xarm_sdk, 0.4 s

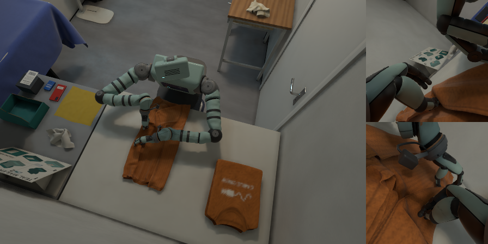R 464 -101 15, 5 1 -100, 99 15 5, 0, tips 10 44 101, 17 34 102, 1 41 105. L 594 -108 33, 35 -54 -76, -41 64 -65, 30, tips 13 -18 104, 17 -61 105, 3 -61 105. Base. Camera 936 275 1315, -40 -11 -91, -29 96 1
right.set_servo_cartesian([464.4, -101.1, 15.3, 177.2, 0.0, 98.4])
right.set_gripper_position(0)
right.move_thumb(10.4, 43.7, 100.8)
right.move_index(17.1, 33.6, 102.1)
right.move_middle(1.4, 41.4, 105.3)
left.set_servo_cartesian([594.1, -107.9, 33.5, -139.8, 0.0, -147.2])
left.set_gripper_position(314)
left.move_thumb(12.7, -18.3, 103.9)
left.move_index(17.4, -60.6, 105.2)
left.move_middle(3.3, -60.7, 105.4)
base.move(0.0, 0.0, 0.0)

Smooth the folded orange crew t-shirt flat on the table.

right.set_servo_cartesian([464.2, -100.6, 14.5, 177.2, 0.0, 98.4])
right.move_thumb(15.0, 56.9, 93.7)
right.move_index(14.6, 23.0, 95.9)
right.move_middle(3.9, 33.3, 101.0)
left.set_servo_cartesian([558.5, -65.5, 35.2, -139.8, -0.1, -149.2])
left.move_thumb(12.7, -17.9, 104.4)
left.move_index(17.9, -60.5, 104.9)
left.move_middle(3.0, -61.1, 105.4)
base.move(0.2, 0.0, 0.0)
